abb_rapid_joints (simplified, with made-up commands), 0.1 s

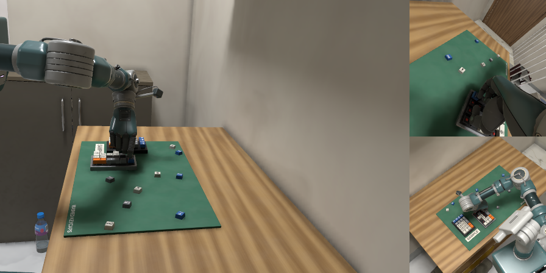R joints 91 16 -106 96 78 -105 162, 499 -28 41, 0 8 -100, 15 -99 -8, 8, tips 18 30 106, 18 63 108, 6 43 73, -10 41 65, -22 41 58. Torso joints 650. Base. Camera 634 -1065 463, 8 95 -32, 99 -5 9
MoveAbsJ [91.1,16.0,-106.0,96.2,78.3,-105.2,161.8], v10, fine, tool0;
g_MoveTo 8.2;
Set_thumb [17.8,30.2,106.1];
Set_index [17.8,63.4,107.9];
Set_middle [6.3,43.4,73.4];
Set_ring [-9.5,40.5,65.1];
Set_little [-21.7,40.5,57.7];
Set_torso [649.7];
Set_base [0.0,0.0,0.0];

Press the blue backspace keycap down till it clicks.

MoveAbsJ [90.0,15.8,-106.6,95.5,77.3,-104.4,161.8], v50, fine, tool0;
g_MoveTo 8.4;
Set_thumb [17.8,30.3,106.2];
Set_index [17.7,63.3,107.8];
Set_middle [6.3,43.5,74.2];
Set_ring [-9.5,40.5,65.3];
Set_little [-21.7,39.5,58.6];
Set_base [0.0,0.1,0.0];
